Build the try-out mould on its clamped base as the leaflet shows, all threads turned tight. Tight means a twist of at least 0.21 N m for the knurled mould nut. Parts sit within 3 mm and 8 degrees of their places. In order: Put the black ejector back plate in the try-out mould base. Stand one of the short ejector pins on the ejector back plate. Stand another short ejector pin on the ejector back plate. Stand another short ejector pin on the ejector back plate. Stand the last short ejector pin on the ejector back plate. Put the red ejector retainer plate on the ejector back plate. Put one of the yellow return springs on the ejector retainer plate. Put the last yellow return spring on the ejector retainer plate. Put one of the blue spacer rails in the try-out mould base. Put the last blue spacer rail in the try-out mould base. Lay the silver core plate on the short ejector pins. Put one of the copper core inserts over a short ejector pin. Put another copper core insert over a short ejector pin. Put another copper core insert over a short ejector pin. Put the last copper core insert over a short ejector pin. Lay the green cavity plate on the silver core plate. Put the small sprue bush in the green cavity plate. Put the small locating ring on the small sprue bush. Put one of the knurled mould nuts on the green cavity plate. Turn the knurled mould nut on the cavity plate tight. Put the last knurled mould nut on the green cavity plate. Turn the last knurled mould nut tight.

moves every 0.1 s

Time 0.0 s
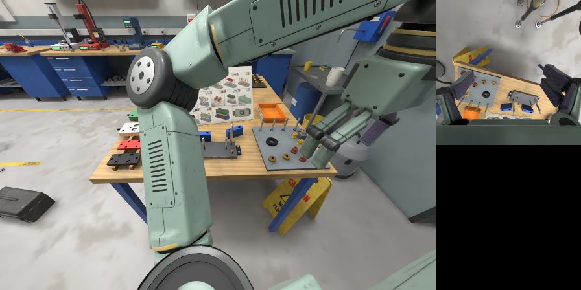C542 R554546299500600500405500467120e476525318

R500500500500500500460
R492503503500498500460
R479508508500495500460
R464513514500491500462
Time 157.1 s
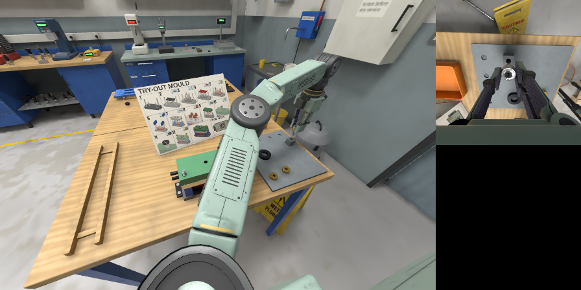C542 R587591385500600500535500406026e518550330

R479455489
R468462483
R459470478
R453480475
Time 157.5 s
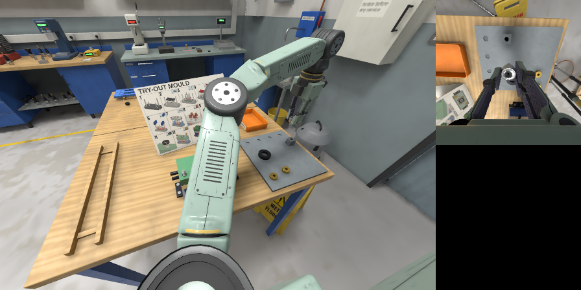C542 R574577378500600501535501406026e504540329

R450487474
R449492473e439494494
R448494472e440502493
R448496473e443503489
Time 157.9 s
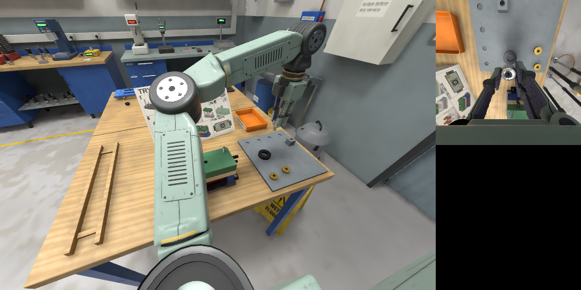C542 R553574367500600501535501406026e478536326

R449497473e446500484
R450498473
R449499473499500500500
R447500473
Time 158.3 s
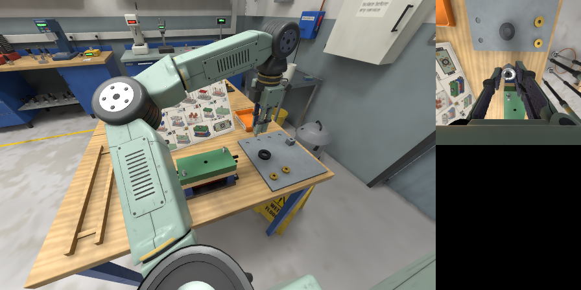C542 R532573356500600501535501406026e456536318

R448500472
R448500472
R449500472
R450501474e459507463
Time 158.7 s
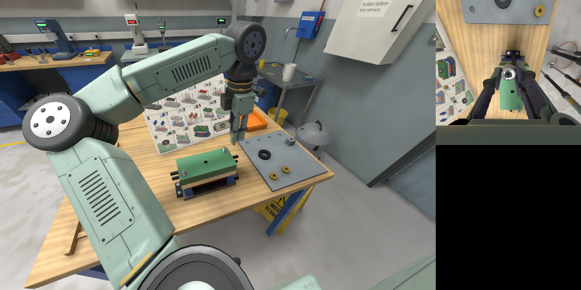C542 R511573345500600501535501406026e437539306

R452502475e463506461
R455505476
R461508479
R469513484
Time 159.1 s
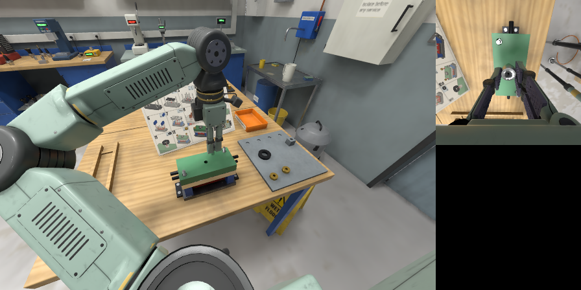C542 R494575336500600501535501406026e423543291

R479516489
R489512494
hold
hold
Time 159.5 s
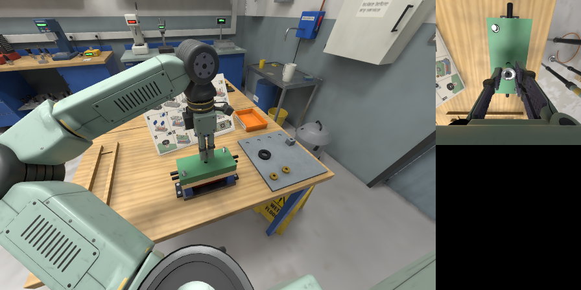C542 R490579333500600500535500406026e418547286

hold
R500503500
R500506501500500501500
R500508501
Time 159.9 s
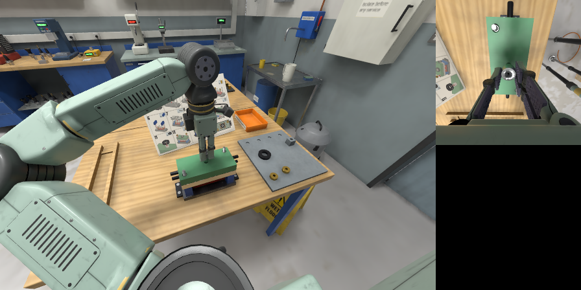C542 R490581334499600500535501406026e418548286

R500509500
R500513499
R500516500
R500514500
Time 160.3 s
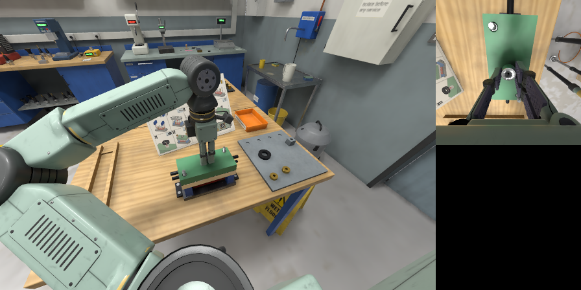C542 R490587333499600500535501406026e417550286

R500510500
R500505500
hold
hold
R500501500500500500511
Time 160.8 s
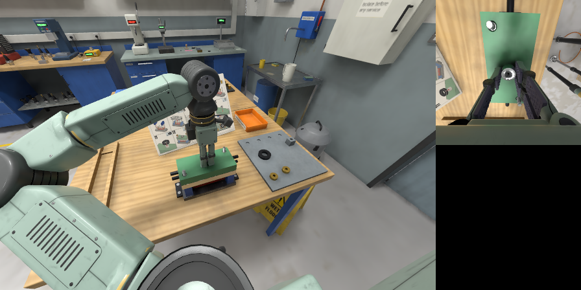C542 R490588333499600500535501406026e417551286

hold
hold
hold
hold
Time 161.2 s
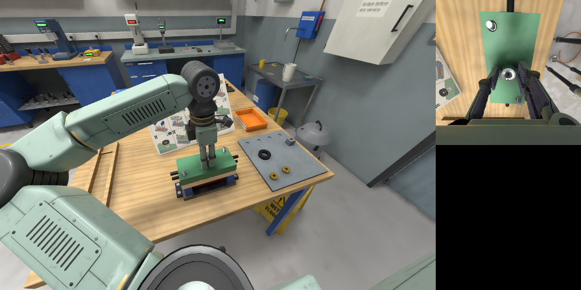C542 R490589333499600500535501406038e417551286

hold
R500493500
R500482500
R509474505500500500535
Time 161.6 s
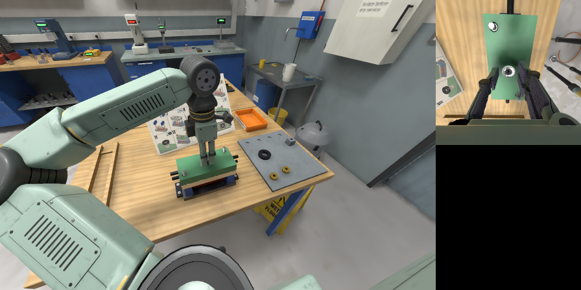C542 R490584334499600500535501406038e417550286

R524473512500500499500
R537483520
R544499524
R547511525
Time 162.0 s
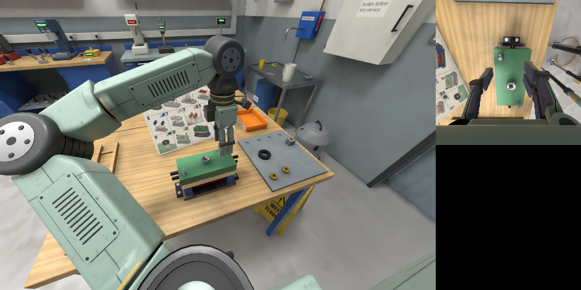C542 R505579342500600500535500406065e427542297

R549518525
R547520525
R547522525
R546523525
